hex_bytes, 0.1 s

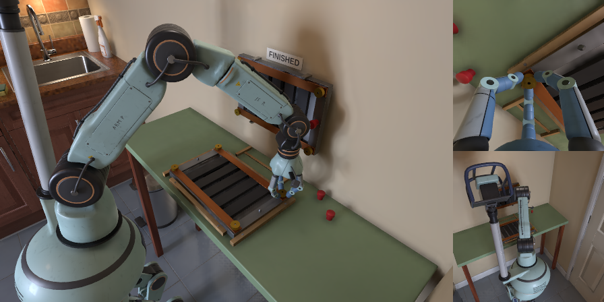R 166 632 640, 0 100 0, -90 0 43, 21, tips 0 -18 147, 17 9 147, -16 9 146. Base. Camera 677, -1 59 80, 100 2 0

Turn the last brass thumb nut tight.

7FE7FD806801802AA9F63800800800800800800800800800800800800
